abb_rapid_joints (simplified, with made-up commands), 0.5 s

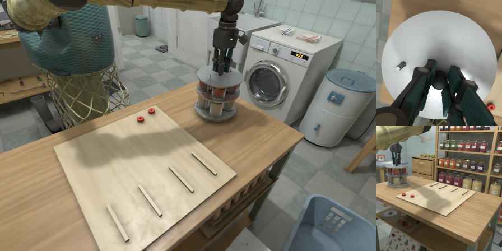R joints 109 11 73 73 111 83 -105, 851 95 214, 0 0 -100, -30 -95 0, 21. Torso joints 631. Base. Camera 1171 -624 565, -41 64 -65, 82 57 3
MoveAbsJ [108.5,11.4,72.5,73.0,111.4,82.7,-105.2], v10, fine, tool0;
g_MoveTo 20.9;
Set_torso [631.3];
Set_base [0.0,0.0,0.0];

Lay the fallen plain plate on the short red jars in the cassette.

MoveAbsJ [108.1,11.4,72.4,73.0,111.1,82.4,-105.1], v10, fine, tool0;
g_MoveTo 36.1;
Set_base [0.1,0.1,0.0];
